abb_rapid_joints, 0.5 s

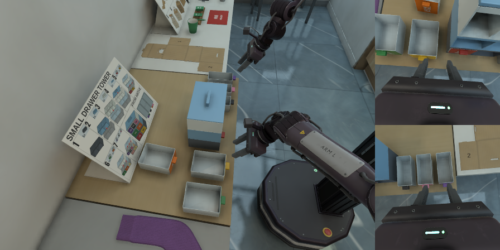R joints 90 66 -124 110 -32 -29 -59, 508 -299 148, 50 0 -87, 0 -100 0, 48. L joints 57 43 -96 103 -31 -54 -60, 504 125 97, 58 -1 -82, -1 -100 0, 48. Torso joints 861. Base. Camera 584 577 812, 13 -59 -79, -98 -17 -4
T_ROB_R: MoveAbsJ [90.3,66.1,-124.2,109.8,-31.9,-29.0,-58.5], vmax, fine, tool0;
T_ROB_R: g_MoveTo 47.6;
T_ROB_L: MoveAbsJ [56.8,43.2,-95.6,103.3,-30.8,-54.2,-60.0], vmax, fine, tool0;
T_ROB_L: g_MoveTo 48.0;
Set_torso [860.6];
Set_base [0.0,0.0,0.0];

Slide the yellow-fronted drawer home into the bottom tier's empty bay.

T_ROB_R: MoveAbsJ [90.2,66.1,-124.2,109.8,-31.9,-29.0,-58.5], vmax, fine, tool0;
T_ROB_L: MoveAbsJ [57.4,49.6,-99.0,103.0,-23.3,-48.9,-65.8], vmax, fine, tool0;
Set_base [0.0,-0.1,0.0];
